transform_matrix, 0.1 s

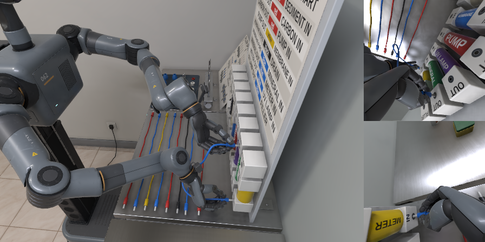R 739 -261 78, 87 23 -44, -15 -72 -67, 4, tips 16 39 122, 25 59 124, 6 61 125, -13 54 121. L 742 -185 273, 87 -49 -9, 18 14 97, 4, tips 14 -37 124, 24 -57 126, 6 -56 125, -13 -51 120. Base. Camera 668 -664 791, -10 74 -67, 99 11 -3
right matrix: 0.468 -0.150 0.871 0.739 -0.652 -0.724 0.226 -0.261 0.596 -0.674 -0.437 0.078; gripper: 0.004; thumb: 0.016 0.039 0.122; index: 0.025 0.059 0.124; middle: 0.006 0.061 0.125; ring: -0.013 0.054 0.121
left matrix: 0.466 0.180 0.866 0.742 0.860 0.139 -0.491 -0.185 -0.209 0.974 -0.090 0.273; gripper: 0.004; thumb: 0.014 -0.037 0.124; index: 0.024 -0.057 0.126; middle: 0.006 -0.056 0.125; ring: -0.013 -0.051 0.120
base: 0.000 0.000 0.000

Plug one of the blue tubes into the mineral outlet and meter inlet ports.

right matrix: 0.469 -0.148 0.871 0.743 -0.652 -0.723 0.228 -0.260 0.596 -0.674 -0.436 0.078; gripper: 0.000; thumb: 0.019 0.056 0.115; index: 0.024 0.047 0.120; middle: 0.006 0.054 0.122
left matrix: 0.465 0.179 0.867 0.744 0.860 0.141 -0.490 -0.185 -0.210 0.974 -0.089 0.273; gripper: 0.000; thumb: 0.020 -0.062 0.114; index: 0.023 -0.040 0.119; middle: 0.006 -0.048 0.121
